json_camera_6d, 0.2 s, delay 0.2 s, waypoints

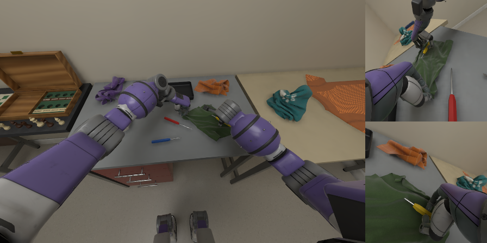R 210 3 642, 0 58 82, 60 -65 46, 3, tips 18 33 106, 18 58 108, 6 44 63, -10 42 56. L 1 -41 659, 0 58 82, -99 10 -6, 0, tips 16 -41 123, 18 -54 124, 7 -45 63, -10 -43 56. Base. Head -5 55. Camera 1342, 0 -57 -82
{"right": {"position": [0.210, 0.003, 0.642], "rotation": [-0.799, -0.492, 0.348, 0.602, -0.652, 0.460], "gripper": 0.003, "thumb": [0.018, 0.033, 0.106], "index": [0.018, 0.058, 0.108], "middle": [0.006, 0.044, 0.063], "ring": [-0.010, 0.042, 0.056]}, "left": {"position": [0.001, -0.041, 0.659], "rotation": [0.118, 0.811, -0.573, -0.993, 0.099, -0.064], "gripper": 0.000, "thumb": [0.016, -0.041, 0.123], "index": [0.018, -0.054, 0.124], "middle": [0.007, -0.045, 0.063], "ring": [-0.010, -0.043, 0.056]}, "base": [0.000, 0.000, 0.000], "head": [-0.086, 0.958]}

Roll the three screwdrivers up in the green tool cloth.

{"right": {"position": [0.225, 0.008, 0.632], "rotation": [-0.814, -0.474, 0.335, 0.581, -0.665, 0.469], "gripper": 0.000, "thumb": [0.017, 0.037, 0.104], "index": [0.019, 0.053, 0.105], "middle": [0.006, 0.045, 0.063], "ring": [-0.010, 0.042, 0.057]}, "left": {"position": [-0.013, -0.047, 0.660], "rotation": [0.123, 0.810, -0.573, -0.992, 0.102, -0.068], "gripper": 0.000, "thumb": [0.018, -0.064, 0.112], "index": [0.021, -0.033, 0.113], "middle": [0.007, -0.045, 0.063], "ring": [-0.010, -0.043, 0.055]}, "base": [0.001, 0.000, 0.000], "head": [-0.086, 0.958]}
